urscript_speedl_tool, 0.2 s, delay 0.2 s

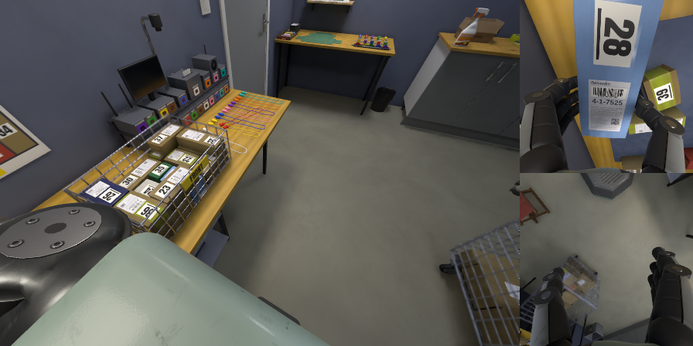R 454 220 115, 0 100 0, -54 0 84, 126, tips 0 -75 145, 23 74 147, 0 74 147, -23 74 147. L -826 463 28, -1 100 0, 80 1 -60, 72, tips 0 47 145, 23 -43 147, 0 -43 146, -23 -43 146. Base. Head 29 49. Camera 615, 0 75 66, 100 0 0

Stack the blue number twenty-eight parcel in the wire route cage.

speedl(in_tool([0.000, 0.000, 0.000, 0.00, 0.00, 0.00]), a=5) # right
rq_move(0) # right
set_thumb([0.000, 0.000, 0.000]) # right
set_index([0.000, 0.000, 0.000]) # right
set_middle([0.000, 0.000, 0.000]) # right
set_ring([0.000, 0.000, 0.000]) # right
speedl(in_tool([0.174, -0.135, -0.095, 0.02, 0.01, 0.90]), a=5) # left
rq_move(139) # left
set_thumb([0.000, 0.000, 0.000]) # left
set_index([0.000, 0.000, 0.000]) # left
set_middle([0.000, 0.000, 0.000]) # left
set_ring([0.000, 0.000, 0.000]) # left
set_base([0.000, 0.000, 0.00])
set_head([0.00, 0.00])
